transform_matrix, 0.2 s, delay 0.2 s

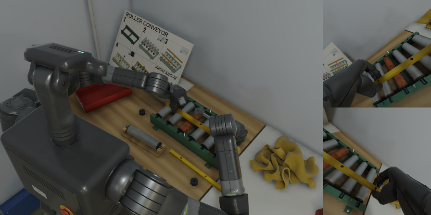R 464 -280 118, 1 0 -100, 99 -17 1, 8, tips 15 35 124, 24 58 125, 7 58 125, -10 43 56, -22 41 51. L 503 -41 119, 1 -1 -100, -99 16 -1, 8, tips 16 -34 124, 24 -57 125, 7 -57 125, -10 -43 56, -22 -42 51. Base. Camera -247 -435 1026, 58 36 -73, 54 -84 1
right matrix: 0.166 0.986 0.008 0.464 0.986 -0.166 0.001 -0.280 0.002 0.008 -1.000 0.118; gripper: 0.008; thumb: 0.015 0.035 0.124; index: 0.024 0.058 0.125; middle: 0.007 0.058 0.125; ring: -0.010 0.043 0.056; little: -0.022 0.041 0.051
left matrix: -0.161 -0.987 0.010 0.503 -0.987 0.161 -0.005 -0.041 0.003 -0.011 -1.000 0.119; gripper: 0.008; thumb: 0.016 -0.034 0.124; index: 0.024 -0.057 0.125; middle: 0.007 -0.057 0.125; ring: -0.010 -0.043 0.056; little: -0.022 -0.042 0.051
base: 0.000 0.000 0.000

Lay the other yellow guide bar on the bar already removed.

right matrix: 0.167 0.986 0.002 0.374 0.986 -0.167 0.001 -0.348 0.002 0.001 -1.000 0.113; gripper: 0.000; thumb: 0.017 0.058 0.114; index: 0.021 0.048 0.120; middle: 0.006 0.044 0.118; ring: -0.011 0.043 0.056; little: -0.021 0.040 0.052
left matrix: -0.163 -0.987 0.005 0.414 -0.987 0.163 -0.004 -0.109 0.003 -0.005 -1.000 0.114; gripper: 0.000; thumb: 0.018 -0.056 0.115; index: 0.021 -0.044 0.120; middle: 0.006 -0.047 0.119
